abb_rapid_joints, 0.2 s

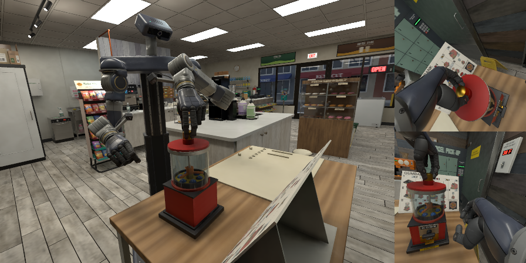R joints 56 9 -49 105 44 -52 -3, 536 -149 1086, 35 55 -76, 92 -6 38, 8, tips 17 31 106, 18 64 108, 7 43 74, -10 40 66, -21 39 59. L joints 6 74 -60 72 36 -87 47, 614 -4 1188, -1 0 -100, -100 8 1, 22, tips 18 -28 124, 24 -65 125, 6 -65 125, -10 -40 60, -21 -39 54. Torso joints 748. Base. Camera 1130 -170 1314, -91 35 -22, 37 93 -4
T_ROB_R: MoveAbsJ [56.3,8.9,-49.0,104.7,44.3,-52.1,-2.8], vmax, fine, tool0;
T_ROB_R: g_MoveTo 7.8;
T_ROB_R: Set_thumb [17.4,30.6,106.2];
T_ROB_R: Set_index [17.9,63.6,107.8];
T_ROB_R: Set_middle [6.5,43.1,74.0];
T_ROB_R: Set_ring [-9.7,40.4,65.9];
T_ROB_R: Set_little [-21.0,39.5,59.2];
T_ROB_L: MoveAbsJ [6.4,74.3,-60.1,71.9,36.0,-87.4,46.8], vmax, fine, tool0;
T_ROB_L: g_MoveTo 21.9;
T_ROB_L: Set_thumb [18.4,-27.9,124.3];
T_ROB_L: Set_index [23.9,-64.7,124.8];
T_ROB_L: Set_middle [5.5,-64.8,124.9];
T_ROB_L: Set_ring [-9.8,-40.2,59.9];
T_ROB_L: Set_little [-21.1,-39.3,53.7];
Set_torso [747.7];
Set_base [0.0,0.0,0.0];

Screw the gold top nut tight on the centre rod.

T_ROB_R: g_MoveTo 8.0;
T_ROB_R: Set_thumb [18.0,30.2,105.9];
T_ROB_R: Set_index [17.9,64.2,107.7];
T_ROB_R: Set_middle [6.5,43.2,74.1];
T_ROB_R: Set_ring [-9.7,40.4,66.1];
T_ROB_R: Set_little [-20.8,39.5,59.2];
T_ROB_L: MoveAbsJ [9.7,73.4,-58.9,72.5,43.2,-81.4,31.5], vmax, fine, tool0;
T_ROB_L: g_MoveTo 5.8;
T_ROB_L: Set_thumb [16.4,-55.4,114.2];
T_ROB_L: Set_index [21.8,-52.2,121.3];
T_ROB_L: Set_middle [5.5,-51.3,119.4];
T_ROB_L: Set_ring [-9.8,-40.8,58.2];
T_ROB_L: Set_little [-21.0,-40.2,52.5];
